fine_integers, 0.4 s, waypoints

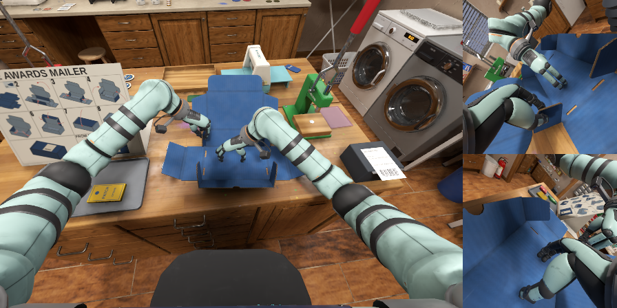R 466 -5 14, 1 1 -100, 9 100 1, 60, tips 13 2 104, 18 75 105, 4 74 105. L 529 96 68, 10 1 -99, -7 100 0, 0, tips 11 -35 104, 19 -45 105, 5 -37 56. Base. Head -1 49. Camera 109 0 531, 59 -1 -81, -1 -100 0
46581,-480,1411,1453,31327,126,5993,1286,205,10394,1799,7468,10507,377,7447,10461,52914,9603,6766,-1024,30392,75,0,1109,-3539,10376,1883,-4491,10496,549,-3669,5585,0,0,0,-90,8592

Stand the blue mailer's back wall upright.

46587,-712,566,1468,31366,1,5779,1244,442,10420,1840,7481,10517,326,7469,10563,48912,9439,4966,-804,29005,-100,0,1809,-5147,9797,1688,-2997,9799,550,-3769,5236,46,-63,-2,-112,8577
